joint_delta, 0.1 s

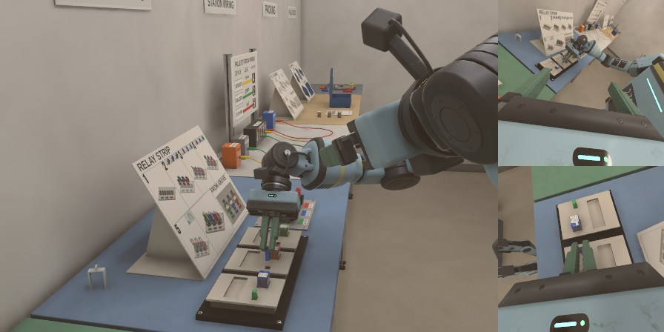R joints 44 43 -26 86 -93 78 -58, 517 -270 87, 19 66 -73, 96 -27 0, 8. L joints 65 49 -19 110 -60 76 -11, 417 180 425, 9 -94 -34, -94 -19 29, 110. Torso joints 506. Base. Camera 565 683 542, -1 -96 -28, -100 2 -3

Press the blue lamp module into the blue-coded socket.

R484540526544510492554492 L500500500501499500501500 B500500500
